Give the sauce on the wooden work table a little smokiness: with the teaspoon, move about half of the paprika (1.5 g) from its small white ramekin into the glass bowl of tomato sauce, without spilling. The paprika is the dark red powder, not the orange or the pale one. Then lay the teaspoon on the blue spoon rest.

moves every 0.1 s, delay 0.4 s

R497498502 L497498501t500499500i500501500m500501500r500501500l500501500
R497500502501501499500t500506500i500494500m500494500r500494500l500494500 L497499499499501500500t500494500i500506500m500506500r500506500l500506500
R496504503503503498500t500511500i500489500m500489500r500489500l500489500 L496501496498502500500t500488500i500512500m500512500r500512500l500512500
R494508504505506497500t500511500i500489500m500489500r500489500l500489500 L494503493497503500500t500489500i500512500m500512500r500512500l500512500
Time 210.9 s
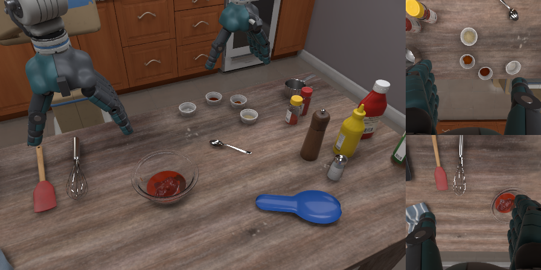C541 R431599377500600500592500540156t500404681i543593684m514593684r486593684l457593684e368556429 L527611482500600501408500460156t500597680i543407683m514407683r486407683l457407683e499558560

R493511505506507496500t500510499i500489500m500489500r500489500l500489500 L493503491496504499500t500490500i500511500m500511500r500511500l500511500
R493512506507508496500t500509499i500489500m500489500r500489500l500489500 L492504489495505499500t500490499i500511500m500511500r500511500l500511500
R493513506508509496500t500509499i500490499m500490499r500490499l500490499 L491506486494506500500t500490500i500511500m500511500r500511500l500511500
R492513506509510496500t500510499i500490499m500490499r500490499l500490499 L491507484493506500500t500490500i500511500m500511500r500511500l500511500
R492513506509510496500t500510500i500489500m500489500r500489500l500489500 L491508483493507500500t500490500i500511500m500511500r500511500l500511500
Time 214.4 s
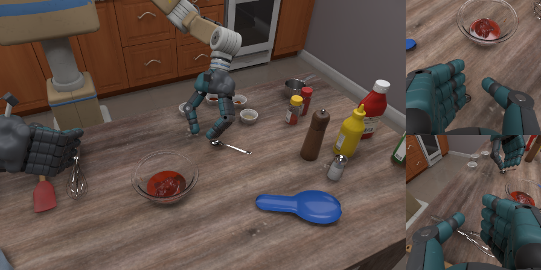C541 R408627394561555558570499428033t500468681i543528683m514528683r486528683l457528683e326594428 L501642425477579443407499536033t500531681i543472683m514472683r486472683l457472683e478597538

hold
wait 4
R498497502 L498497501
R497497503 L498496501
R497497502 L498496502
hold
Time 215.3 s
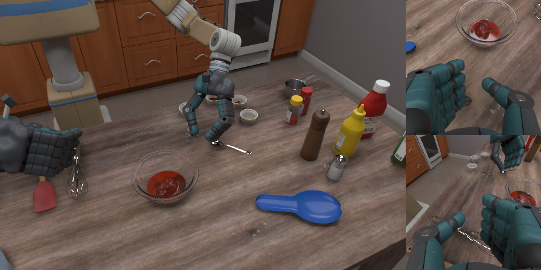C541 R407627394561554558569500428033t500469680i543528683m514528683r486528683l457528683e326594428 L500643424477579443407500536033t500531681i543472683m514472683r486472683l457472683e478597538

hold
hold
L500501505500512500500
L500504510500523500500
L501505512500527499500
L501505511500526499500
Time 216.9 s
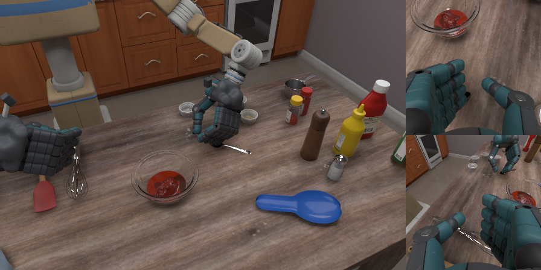C541 R406627394561554558569500428033t500469680i543528683m514528683r486528683l457528683e325595429 L500649430453579459434500575033t500531681i543472683m514472683r486472683l457472683e481593525

L474500496500498502500
L471500496500498502500
L468500494500497502500
L466500494500497501500
L466500493500497501500l500501501
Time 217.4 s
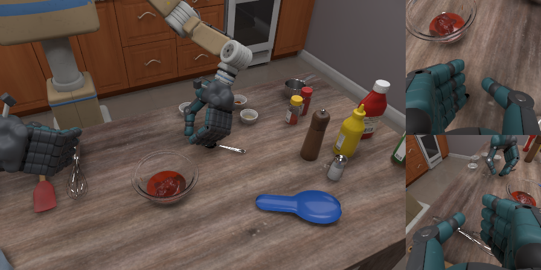C541 R407627394561554559569500428033t500469680i543528683m514528683r486528683l457528683e325594429 L493650429456579458433501574033t500531681i543472683m514472683r486472683l457472683e477597528

L466500493
L466500492500498502500
L467500492500497502500
L468500493500497501500
L470500493500498501500
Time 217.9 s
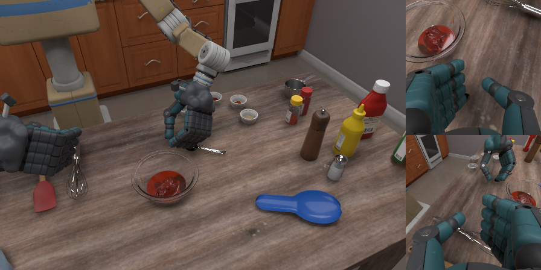C541 R407627394561553559569500428033t500469680i543528683m514528683r486528683l457528683e325594429 L477650425458579456429501571033t500531681i543472683m514472683r486472683l457472683e469604530

L473500493500498501500
L477500494
L480500495500499502500
L483500496500498502500
L487500497
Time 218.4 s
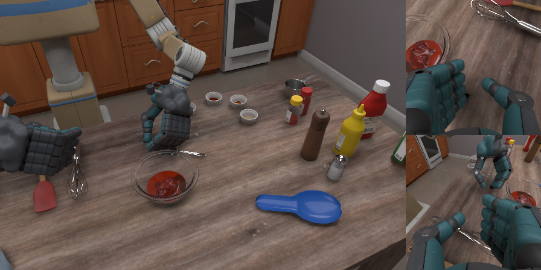C541 R407627394561554559569500428033t500469680i543528683m514528683r486528683l457528683e325594429 L461650421460579454426501567033t500531681i543472683m514472683r486472683l457472683e458611528

L490500499
L494500500
hold
hold
Rt500506500i500495500m500495500r500495500l500495500 L494500501
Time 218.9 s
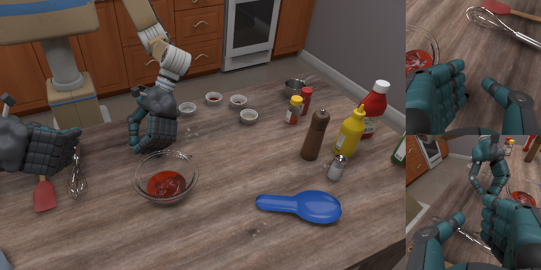C541 R407627394561554558569500428033t500469680i543528683m514528683r486528683l457528683e326594429 L452650418460579453424501565033t500531681i543472683m514472683r486472683l457472683e450614526

Rt500511500i500489500m500489500r500489500l500489500 L489500501
Rt500512500i500488500m500488500r500488500l500488500 L483500501
Rt500503499i500499500m500499500r500499500l500499500 L479500500500501501500
Rt500509497i500498499m500498499r500498499l500498499 L477500500
Rt500504500i500497500m500497500r500497500l500497500 L477500501l500501502
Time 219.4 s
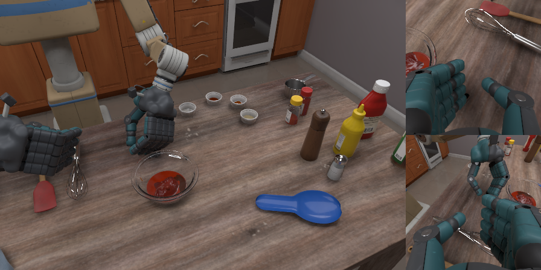C541 R407627394561554558569500428028t500471680i543525683m514525683r486525683l457525683e325594429 L450650418460579453424501566033t500531681i543472683m514472683r486472683l457472683e449615526

Rt500505499i500497500m500497500r500497500l500497500 L477499501501501501500
Rt500509497i500496499m500496499r500496499l500496499 L478499501
Rt500499500i500501500m500501500r500501500l500501500 L479499500500501501500
Rt500503499i500498500m500498500r500498500l500498500 L482497501
Rt500497502i500500501m500500501r500500501l500500501 L489490501
